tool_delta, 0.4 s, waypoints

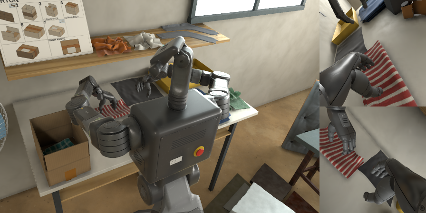R -7 873 1288, 0 100 0, -74 0 67, 57, tips 15 11 124, 21 83 125, 4 83 125, -13 84 121, -28 86 110. L -201 972 1234, 0 100 0, -82 0 -58, 66, tips 15 -6 125, 21 -87 126, 4 -87 126, -13 -88 121, -27 -87 109. Base. Camera 1805, 6 60 80, 99 -10 0

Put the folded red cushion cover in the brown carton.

R500500500500500500499t500501500i500499500m500500500r500500500l500500500 L500502519500500503499t500500500i500500500m500500500r500500500l500500500 B500500500
